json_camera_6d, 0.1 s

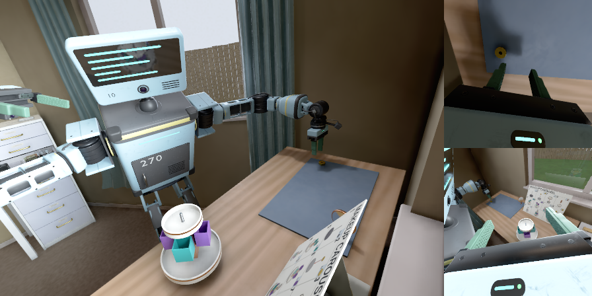R -419 -97 470, 98 18 9, 2 34 -94, 110. L 475 12 989, 15 92 37, -76 34 -55, 49. Base. Camera 589, -14 -90 -40
{"right": {"position": [-0.419, -0.097, 0.470], "rotation": [0.204, -0.921, -0.332, 0.023, 0.344, -0.939], "gripper": 0.110}, "left": {"position": [0.475, 0.012, 0.989], "rotation": [0.629, 0.200, -0.752, -0.764, 0.341, -0.548], "gripper": 0.049}, "base": [0.000, 0.000, 0.000]}

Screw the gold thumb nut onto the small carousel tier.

{"right": {"position": [-0.419, -0.097, 0.470], "rotation": [0.204, -0.921, -0.333, 0.023, 0.344, -0.939], "gripper": 0.110}, "left": {"position": [0.512, 0.013, 1.015], "rotation": [0.665, 0.211, -0.716, -0.734, 0.362, -0.575], "gripper": 0.049}, "base": [0.000, 0.000, 0.000]}
